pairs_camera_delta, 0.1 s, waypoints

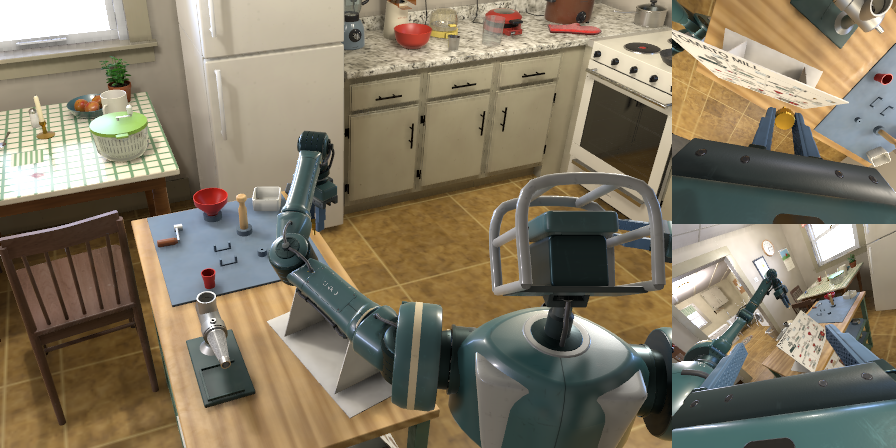R 558 14 1304, -92 -15 36, 39 -24 89, 110. L -50 -2 1576, 0 84 55, -67 -41 62, 24. Base. Camera 1248, 0 -84 -54

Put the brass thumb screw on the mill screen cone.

R: position x=+0 y=+0 z=+0 | L: position x=+0 y=+0 z=+0 rotation rx=+0.1 ry=+0.4 rz=-0.5 grip=-24 | base forward=-7 left=+38 turn_left=-1.4
